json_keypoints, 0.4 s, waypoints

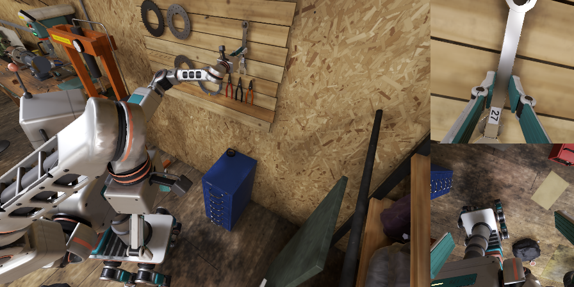R 453 -289 1444, 0 0 -100, 0 -100 0, 144. L 667 673 1476, 51 85 14, 86 -51 0, 22. Camera 609 -486 1879, -7 72 -69, 100 7 -3
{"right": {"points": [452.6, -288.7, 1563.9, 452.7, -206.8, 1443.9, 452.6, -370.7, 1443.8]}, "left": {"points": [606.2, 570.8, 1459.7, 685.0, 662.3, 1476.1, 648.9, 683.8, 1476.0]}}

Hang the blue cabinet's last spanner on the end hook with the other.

{"right": {"points": [452.7, -288.6, 1563.8, 452.9, -206.7, 1443.8, 452.8, -370.6, 1443.8]}, "left": {"points": [606.3, 570.7, 1458.8, 699.5, 653.6, 1475.4, 634.7, 692.2, 1475.2]}}
